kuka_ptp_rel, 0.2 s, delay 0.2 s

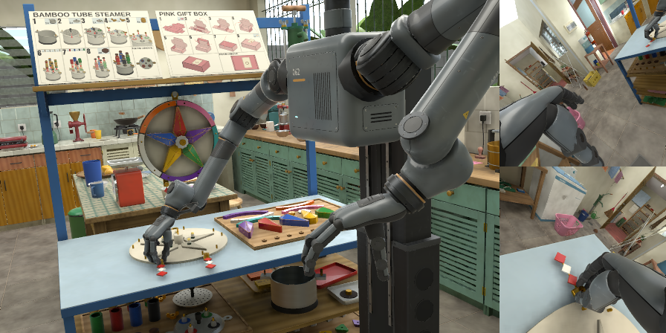R joints 3 72 -55 75 -11 12 76, 440 -458 849, 1 1 -100, 94 35 1, 7, tips 16 37 123, 25 61 125, 6 60 124, -13 42 57. L joints 48 134 -97 134 -159 -17 -123, 300 368 1083, 18 -10 -98, -86 47 -20, 96, tips 17 13 122, 29 -106 123, 6 -107 125, -18 -107 121. Torso joints 852. Base. Camera 698 952 1381, -38 -91 -18, -92 40 -7

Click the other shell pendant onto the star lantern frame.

R: GRIP(24.9)
R: SET_thumb({thumb_x -0.3, thumb_y -2.0, thumb_z 0.4})
R: SET_index({index_x 0.2, index_y 1.2, index_z 0.0})
R: SET_middle({middle_x 0.0, middle_y 1.0, middle_z 0.4})
R: SET_ring({ring_x 0.2, ring_y 0.9, ring_z 2.5})
